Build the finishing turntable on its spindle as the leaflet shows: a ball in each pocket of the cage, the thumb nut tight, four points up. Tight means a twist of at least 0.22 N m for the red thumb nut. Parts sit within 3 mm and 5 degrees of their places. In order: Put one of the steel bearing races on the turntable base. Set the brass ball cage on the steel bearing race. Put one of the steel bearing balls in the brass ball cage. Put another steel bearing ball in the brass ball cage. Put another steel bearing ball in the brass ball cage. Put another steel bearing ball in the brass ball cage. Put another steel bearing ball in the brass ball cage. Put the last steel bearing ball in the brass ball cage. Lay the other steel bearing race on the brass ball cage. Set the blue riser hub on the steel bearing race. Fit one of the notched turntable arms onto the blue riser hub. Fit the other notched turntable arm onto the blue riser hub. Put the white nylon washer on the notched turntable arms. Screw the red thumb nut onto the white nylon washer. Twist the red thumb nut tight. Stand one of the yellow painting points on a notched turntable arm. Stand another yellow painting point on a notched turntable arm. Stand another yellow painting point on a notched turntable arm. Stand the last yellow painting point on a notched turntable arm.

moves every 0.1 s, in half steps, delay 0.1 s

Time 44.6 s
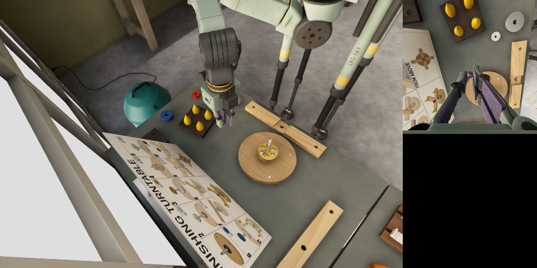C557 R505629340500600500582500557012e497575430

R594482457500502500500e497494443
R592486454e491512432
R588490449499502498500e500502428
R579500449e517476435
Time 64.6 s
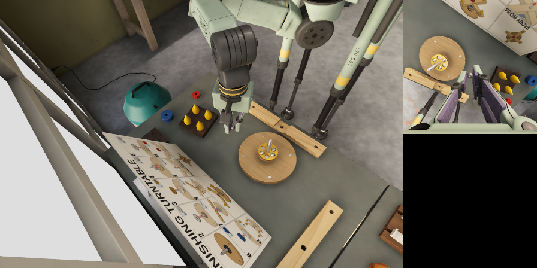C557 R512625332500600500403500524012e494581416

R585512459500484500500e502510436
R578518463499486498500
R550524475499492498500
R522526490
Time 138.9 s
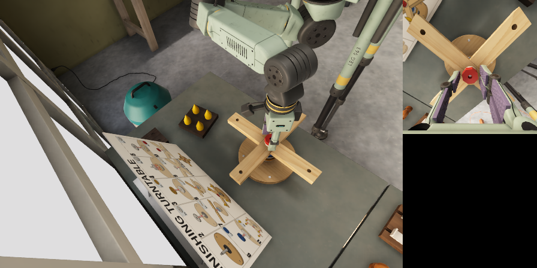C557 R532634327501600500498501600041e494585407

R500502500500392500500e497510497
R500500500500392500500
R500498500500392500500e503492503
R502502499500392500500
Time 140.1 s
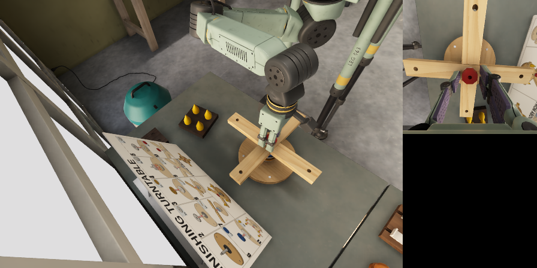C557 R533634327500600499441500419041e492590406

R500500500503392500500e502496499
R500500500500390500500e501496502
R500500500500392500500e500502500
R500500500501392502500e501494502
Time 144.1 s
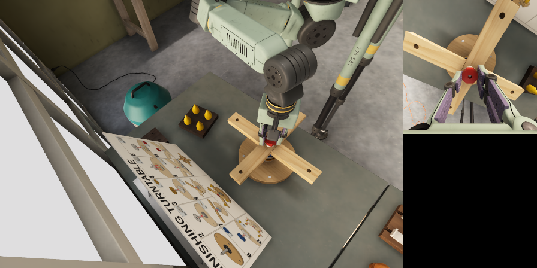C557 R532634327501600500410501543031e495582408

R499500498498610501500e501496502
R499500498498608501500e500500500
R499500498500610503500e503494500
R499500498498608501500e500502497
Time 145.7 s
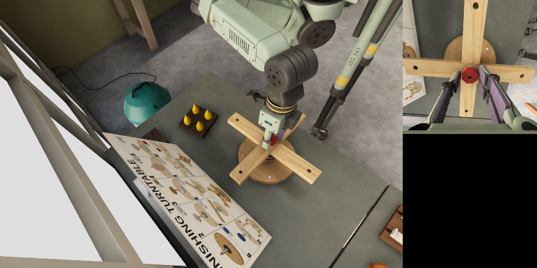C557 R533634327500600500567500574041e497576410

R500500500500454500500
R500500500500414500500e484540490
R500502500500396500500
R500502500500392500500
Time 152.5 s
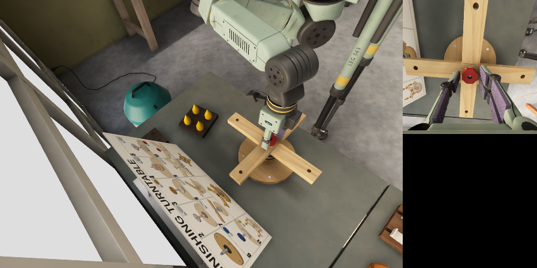C557 R532634327500600499566501575041e497577410

R500502500502394499500
R502500499501392502500e485546484
R502500499501392502500
R500500500500392500500
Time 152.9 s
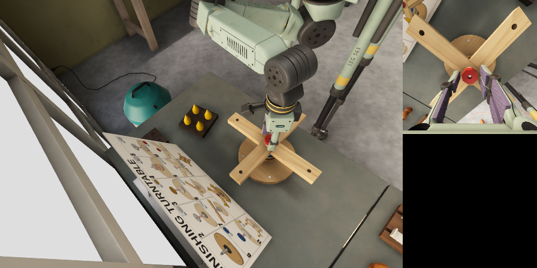C557 R532634327500600499499501600041e494585407

R500500500500394500500e496516495
R500500500501390502500e499506496
R500500500501392502500e499506496
R500502500502390499500e500500500
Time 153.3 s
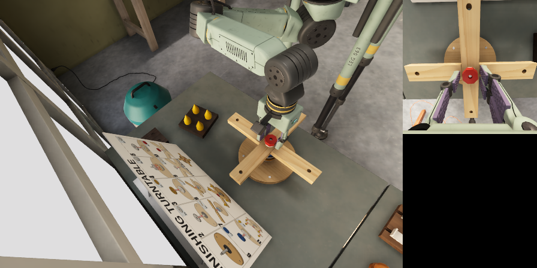C557 R532634327500600499426500567041e492590406

R500500500500390500500e501496502
R500500500500394500500e503490503
R500500500500394500500
R498500501501392502500e500500500
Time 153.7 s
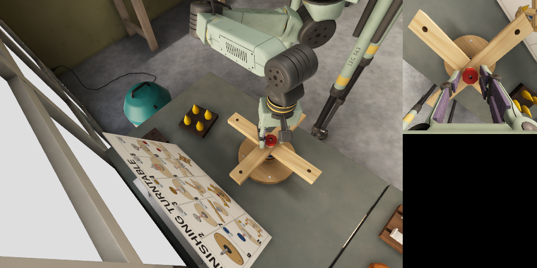C557 R533634327500600499400500491041e492590406

R500500500501390502500e500500497
R500500500500392500500e500500500
R500500500502392499500e500500500
R498500501501392502500e500504497
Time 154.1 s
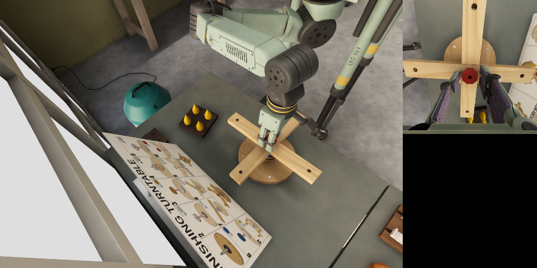C557 R533634327500600499439500421041e492591406

R500500500500392500500e500500500
R500500500500390500500e500500500
R500500500500390500500e503490503
R502500499500398500500
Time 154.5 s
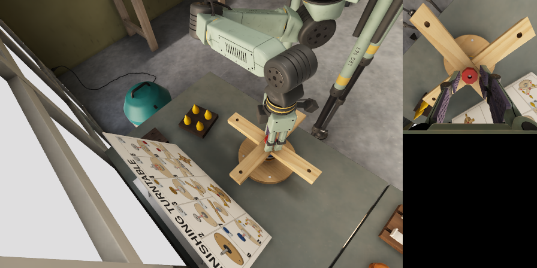C557 R532634327500600499528499404041e492590406

R500500500501420502500e499504496
R500500500501444502500e504484502
R500500500500472500500
Re503492503
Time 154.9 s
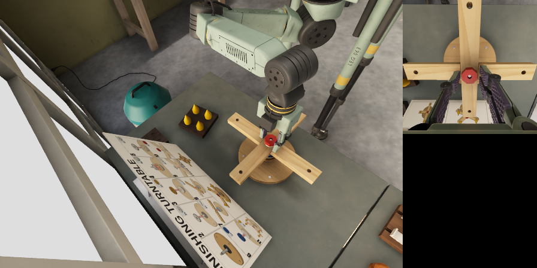C557 R532634327500600500571500430041e493589406

hold
R500500500500500500483
hold
hold
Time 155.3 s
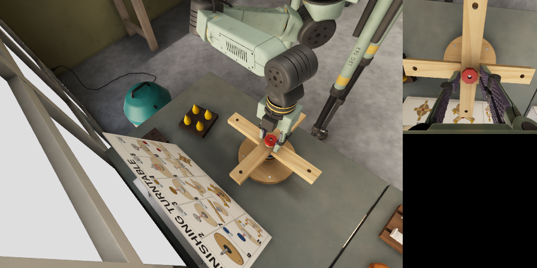C557 R533634327500600500574500433041e493588406

hold
hold
hold
R500500500500508500500
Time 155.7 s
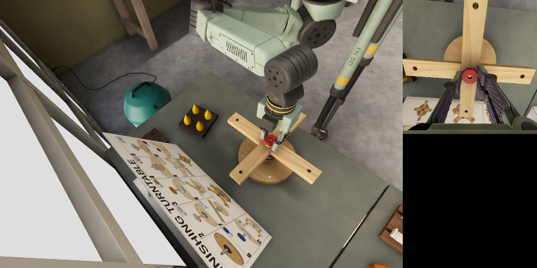C557 R532634327500600500574500433031e493588406

R500500500500546500490
R500500500500588500500
R500500500500604500500
R500500500500606500500e509474508
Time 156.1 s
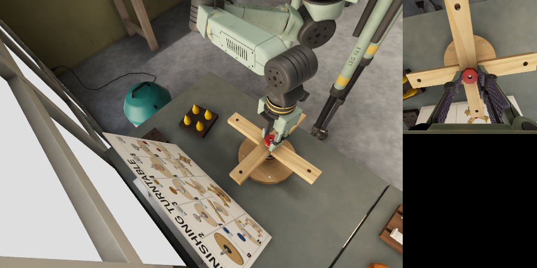C557 R532634327500600500546500411031e494585407

R500500500500608500500e504488505
R500500500498608501500e498502501
R500500500498606501500e500498503
R500500500497606500500e500500503
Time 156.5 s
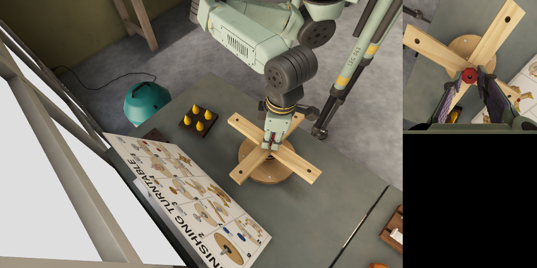C557 R532634327500600500466500406031e495582408

R500500500497608500500e500500503
R500500500497610500500e497510500
R500500500498610501500e500500503
R500500500498610501500e499504498
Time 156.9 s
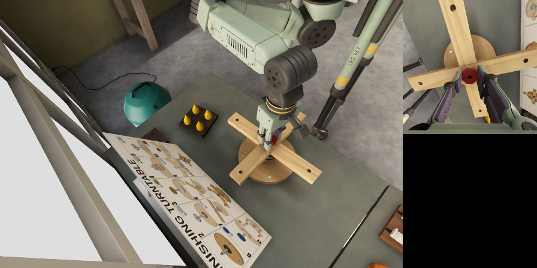C557 R532634327501600500408501460031e495582408

R500500500498608501500e501496502
R500500500498608501500e500502500
R500500500498608501500e501496502
R500500500498610501500e499502498
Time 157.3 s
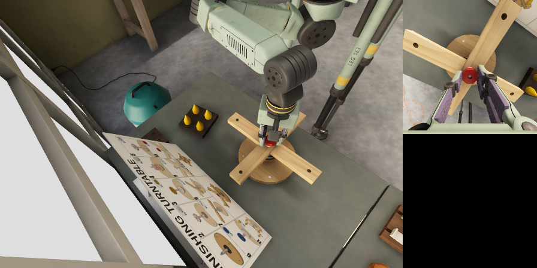C557 R532634327501600500408501540031e495582408

R500500500498608501500e501496502
R500500500500602500500e499504498
R500500500500578500500e499506498
R500500500500554500500
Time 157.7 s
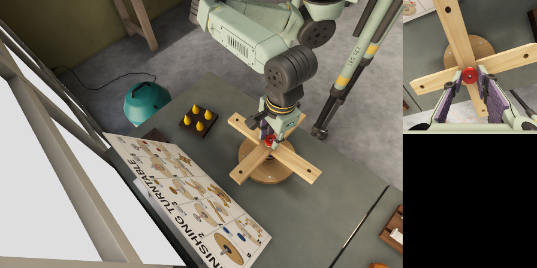C557 R532634327500600500466500594031e495582408

R500500500500564500500e505486503
R500500500498578501500e499504498
R500500500498556501500
hold
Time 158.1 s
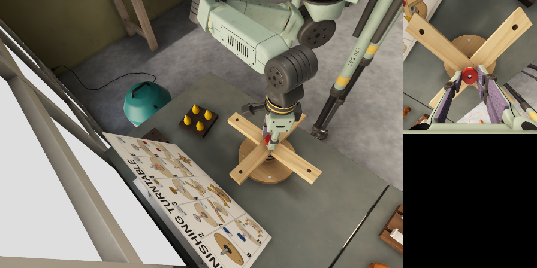C557 R533635327500600500515500599031e495582408

hold
hold
R499500498500504500512
hold
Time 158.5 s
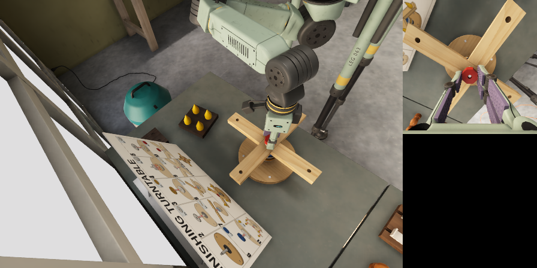C557 R533635327500600500523501597031e495582408

hold
hold
hold
hold
R500488500
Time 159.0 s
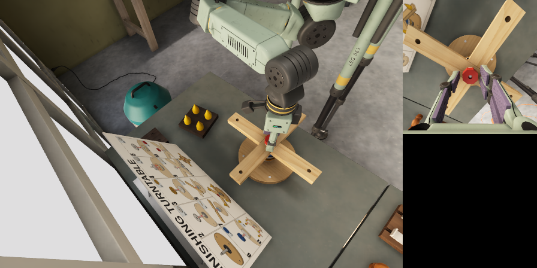C557 R532635327500600500525501597043e495582408

R498466501
R483452511500500500495
R458448524
R435460537e493506549
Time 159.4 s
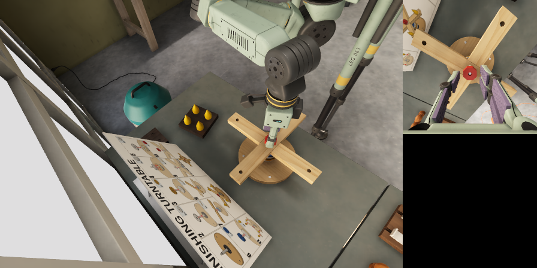C557 R531628328500600499525501597043e496579410

R423480545
R417502550
R417514550
R417524550
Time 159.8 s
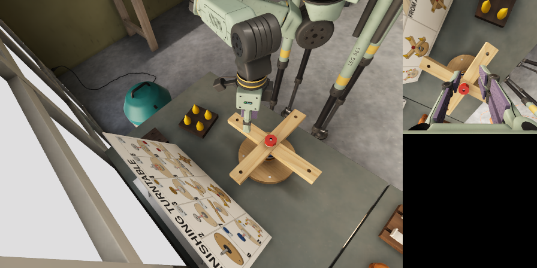C557 R515623337500600499525501597038e494582423

R417532547
R420540547503500500500
R423544545e503518549
R426548542e508508548
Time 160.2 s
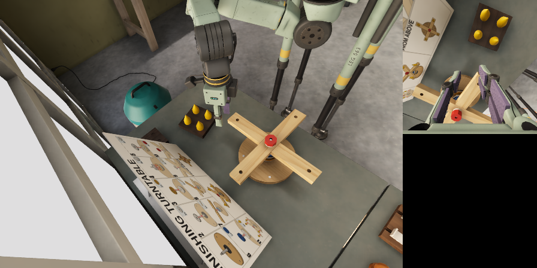C557 R496630348500600500524500597038e493589436

R430550541e506516542
R442546534e502522532
R462534520
R479520512
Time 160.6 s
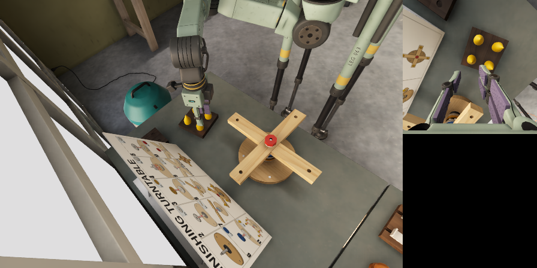C557 R481641356500600500524500597038e494592444

R492508506
hold
hold
hold
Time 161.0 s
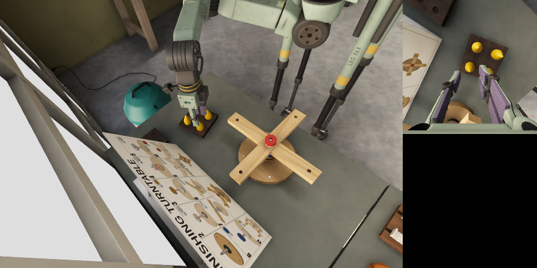C557 R479643358500600500525500597038e494594446

R499520498
R497538500
R497548500
R498548501
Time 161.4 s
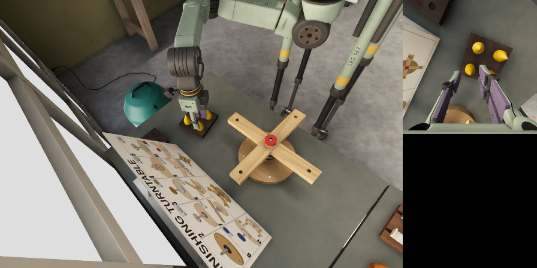C557 R478649358500600500525500597038e494596446

R500538500
R501526502
hold
R500502500
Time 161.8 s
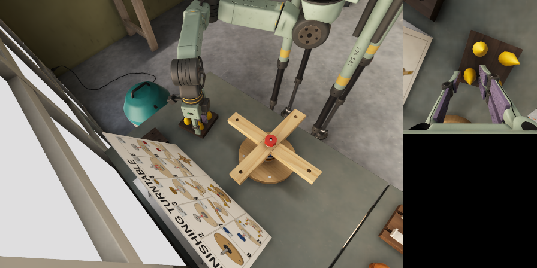C557 R478656358500600500525500597038e493599447

hold
R499500498500500500481
hold
hold
hold
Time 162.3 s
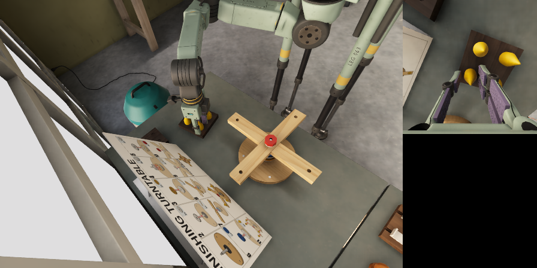C557 R478656358500600500525500597030e493600446

hold
hold
R500486500
R500462500500500500492
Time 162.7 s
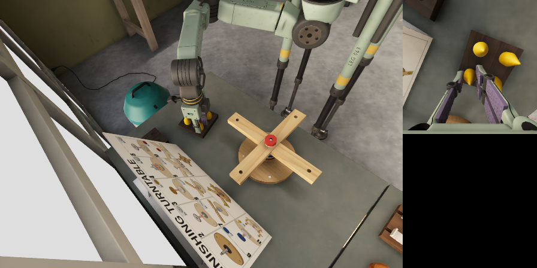C557 R478656358500600500525500597024e493600446

R509438495
R521420485
R539418471
R557428459
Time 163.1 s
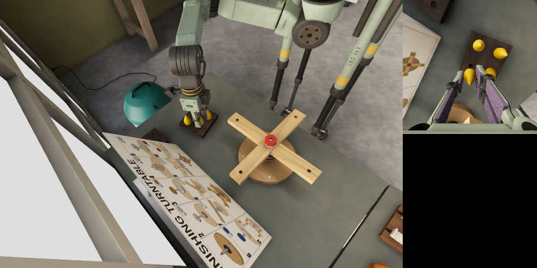C557 R481641356499600500525500597024e494590443

R572444449
R577458445e497474446
R579466441
R580472440
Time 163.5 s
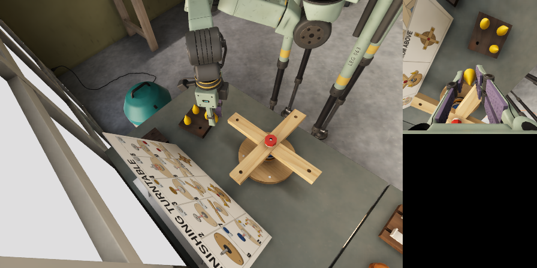C557 R495630346499600500525500597024e494585435

R581476442
R581478442
R583482440
R585484439
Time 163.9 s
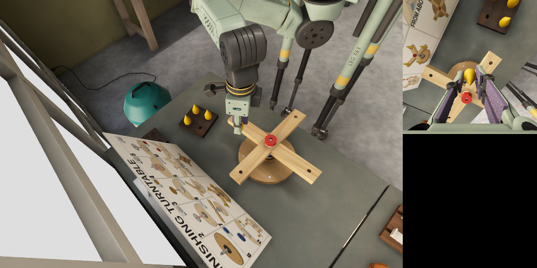C557 R513625333499600501525500597024e496578420

R585486439e509502416
R583488440e506518413
R583492440e518506414
R585496439
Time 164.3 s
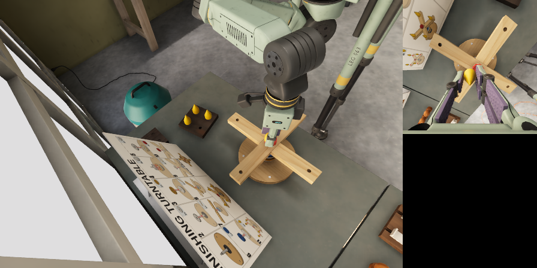C557 R532622320500600501525499597024e498577401

R581504442
R578516444497500500500
R558526458
R531532478
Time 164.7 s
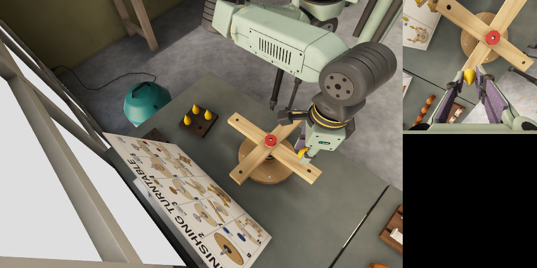C557 R550623307500600501525499597024e506575384

R508526494
R500514500
hold
hold
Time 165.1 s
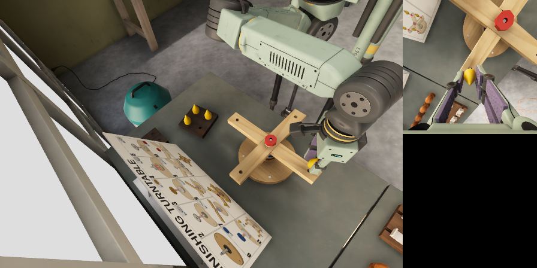C557 R554628304500600500525500597024e507576380

R500514500
R500526500
R500526500
R498522501
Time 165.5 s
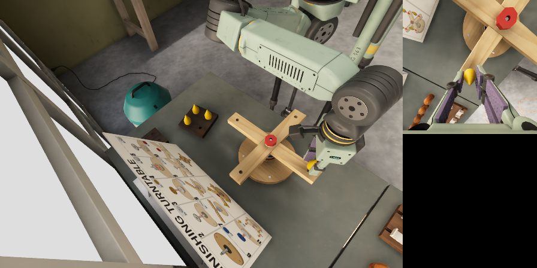C557 R554631304500600500525500597024e506577380

R500518500
R500516500
R500510500
hold
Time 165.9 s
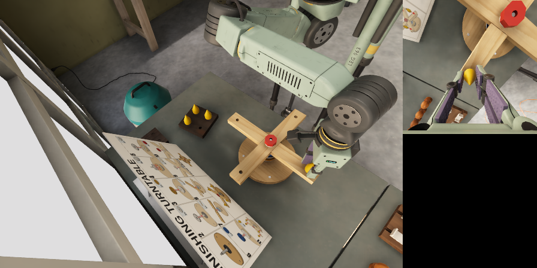C557 R554635304500600500525500597024e505579380

hold
R500502500
R500506500
R500506500
R500504500500500500513
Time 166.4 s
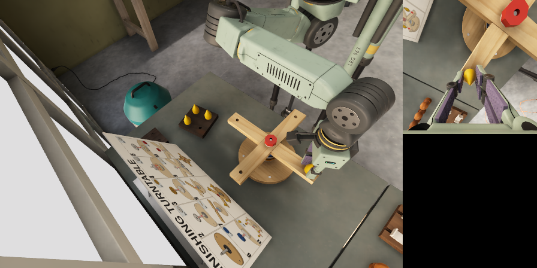C557 R554636304500600500525500597024e505580380

hold
hold
hold
R500494500
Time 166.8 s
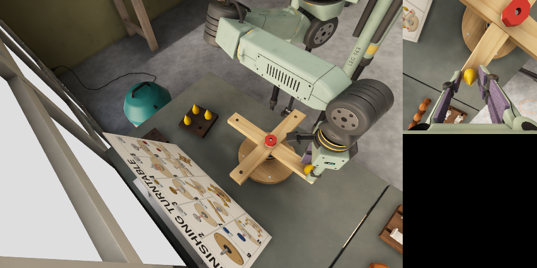C557 R554637304500600500525500597037e505580380

R500474500e500500500
R498450501e506488501
R491426508
R478416520
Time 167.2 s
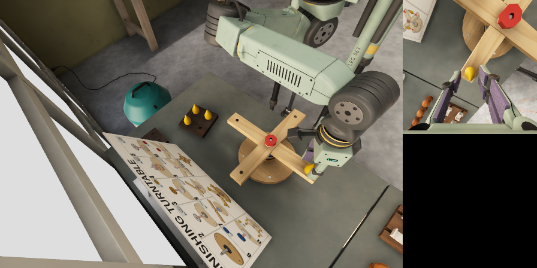C557 R554631304500600500525500597037e506579380

R457436542
R438468560
R426490570
R426506573e464520586
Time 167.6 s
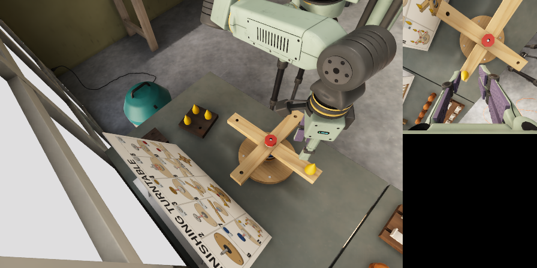C557 R543617314500600499525501597037e501574396

R424516575e465530587
R426522570
R427526569
R429526571
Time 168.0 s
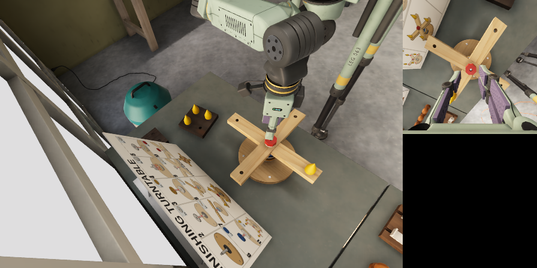C557 R528620329500600499525501597037e496579411

R426528570
R426530570e491540582
R429532571e497538579
R429534571e514508587
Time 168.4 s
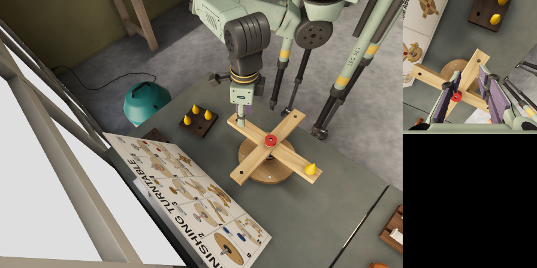C557 R512626344500600499525501597037e493586430

R430536567503500500500e519500580
R430536567
R430540567
R438542560
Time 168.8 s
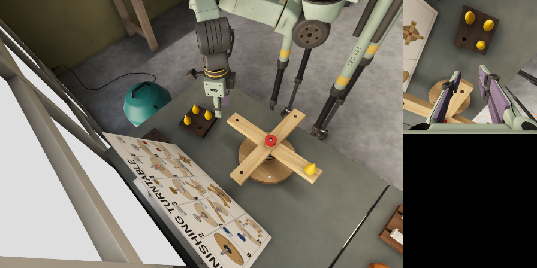C557 R496634360500600500525500597037e496590448

R456538544
R475532526
R489518509
R498506501
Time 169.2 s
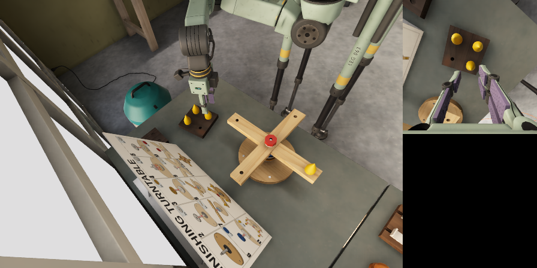C557 R486642369500600500525500597037e498596457

hold
hold
R500518500
R500538500
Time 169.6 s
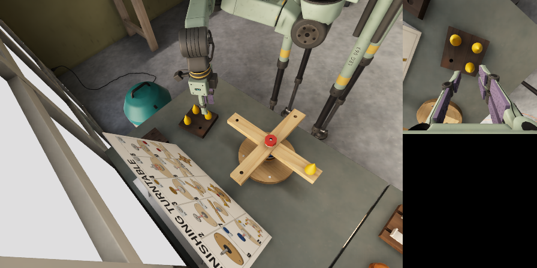C557 R486643370500600500525500597037e498596458

R500548500
R501548502
R502538499
R500524500
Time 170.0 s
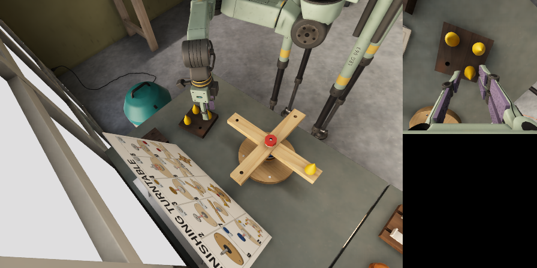C557 R486653370500600500525500597037e498601458

R500512500
R500504500
hold
R500500500500500500481
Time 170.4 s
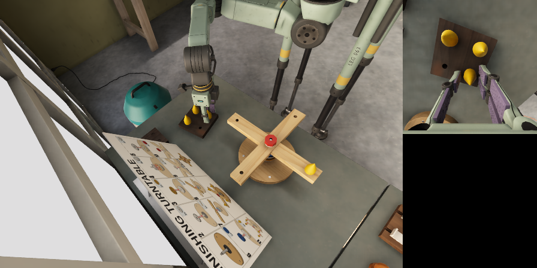C557 R486656370500600500525500597037e497602459

hold
hold
hold
hold
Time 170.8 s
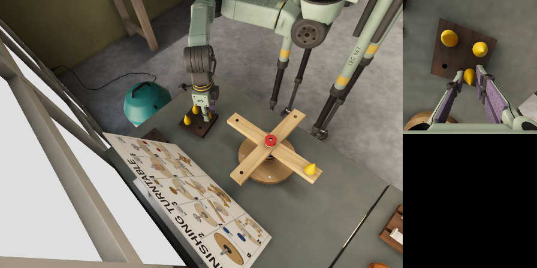C557 R486656370500600500525500597025e497602459

hold
R500486500500500500492e499504498
R500462500e500490497
R512440496
